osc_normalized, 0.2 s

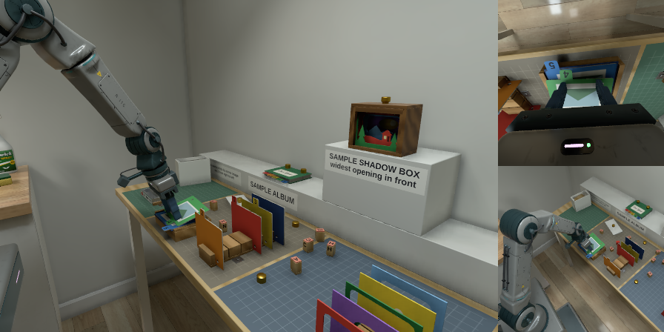R 535 199 57, 27 2 -96, -7 100 1, 56. Base. Camera 317 -604 408, 49 83 -26, 86 -52 -2

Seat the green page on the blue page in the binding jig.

[-0.010, 0.004, -0.001, -0.002, 0.005, 0.020, -0.01, 0.000, 0.000, 0.000]
